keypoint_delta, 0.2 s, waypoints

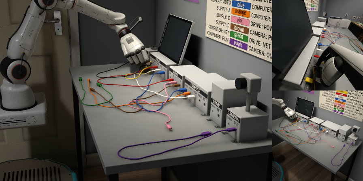R 59 493 1941, 47 88 11, 18 3 -98, 0, tips 24 54 154, 26 79 158, 9 64 88, -14 62 79, -32 60 72. Base. Camera 1327, 0 31 95, 100 1 0

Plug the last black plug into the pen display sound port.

R501500501t502510496i502489494m500500500r500500500l501500500 B500500500
